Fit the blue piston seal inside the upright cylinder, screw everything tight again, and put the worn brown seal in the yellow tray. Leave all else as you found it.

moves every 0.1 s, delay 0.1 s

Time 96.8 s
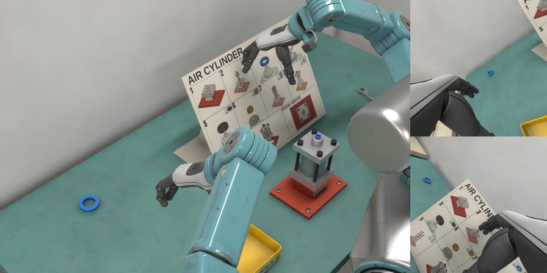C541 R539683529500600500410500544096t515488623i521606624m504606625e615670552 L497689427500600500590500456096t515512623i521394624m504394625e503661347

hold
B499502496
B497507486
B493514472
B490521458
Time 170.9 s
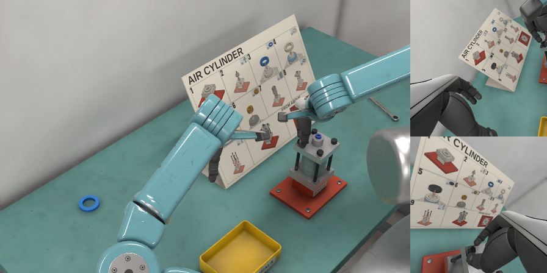C541 R556701492499600499510501599009t515530624i515564625m506543572e624637479 L502686455500600500528500404064t515492625i521414626m504414626e474666374

R500500499500557499500i500496500
R499501499500549499500e468525498
R499501499500534500500t500499500i500495500
R500501500500516500500t500501500i500498499
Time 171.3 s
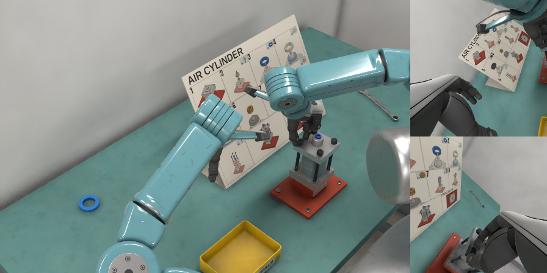C541 R556701491500600500580500560008t515529624i515561625m506543573e607644474 L502686455500600500528500404064t515492625i521414626m504414626e474666374

Rt501507499i501495498m500500499
Rt500504500i500499500m500500501
Rt500503501i500502501
R500500500500496500500t500501500i500499500e503502504
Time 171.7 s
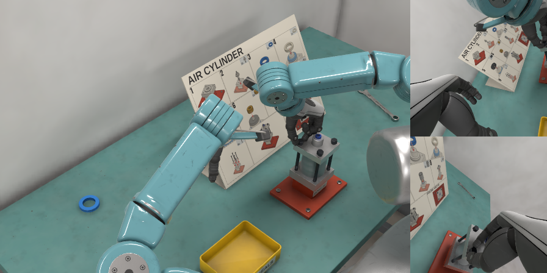C541 R556701491500600500588500548004t515532624i516558625m506543574e605647474 L502686455500600500528500404064t515492625i521414626m504414626e474666374

R500500500500475500500t501507498i501494498m500500497e514491504
R500501500500453500500t502512496i502488496e529480505
R501500500500441500500t501511496m500500497
R501500500500438500500t501512496i502488496m500500497e547488517
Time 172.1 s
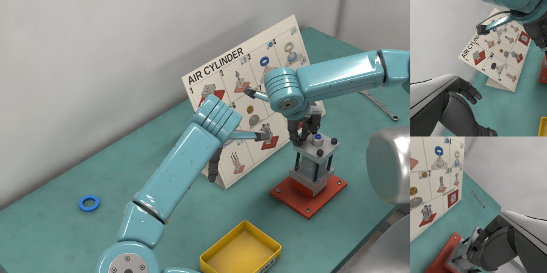C541 R556701491500600500558500582002t516534624i516557625m506543572e615641477 L502686455500600500528500404064t515492625i521414626m504414626e474666374

R501500500500438500500t500512496m500500497
R501499500500438500500m500500497
R501500500499438500500t499512496m500500497e554515525
R501500500499439500500
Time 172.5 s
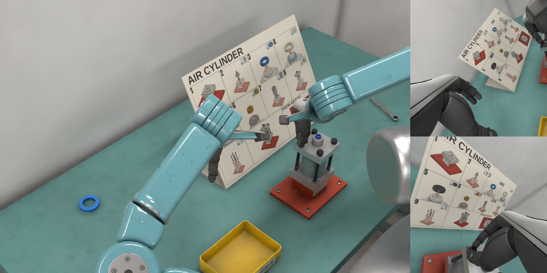C541 R555701491500600500483500599001t517534624i516557625m507543569e630641485 L502686455500600500528500404064t515492625i521414626m504414626e473666374

R502500500499441500500m500500497
R502500501499443500500e536532519
R502500501499446501500t499511497m500500497
R502500501499450501500e515528512
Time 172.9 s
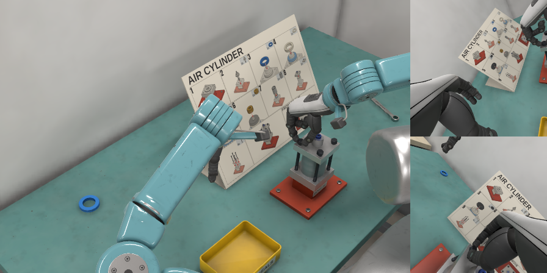C541 R555701491501600500409501542001t516535623i516558625m507544565e650655495 L502686455500600500528500404064t515492625i521414626m504414626e473666374

R502501502499452500500
R501501502500451500500t499509497m500501499e491526510
R501501502499449500500
R501501502499445500500i502485494m500501499
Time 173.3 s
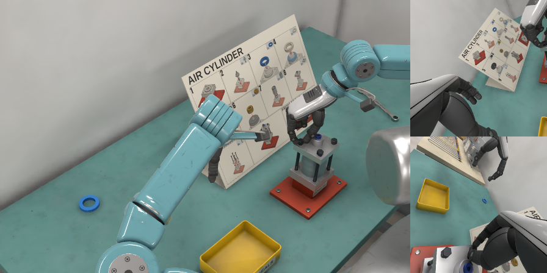C541 R555701491500600501402500482000t516536623i516558625m507544563e650663499 L502686455500600500528500404064t515492625i521414626m504414626e473666374

R501501502499441499500e452518502
R501501502499439499500
R501501502499439499500
R501501502499447499500e443500483
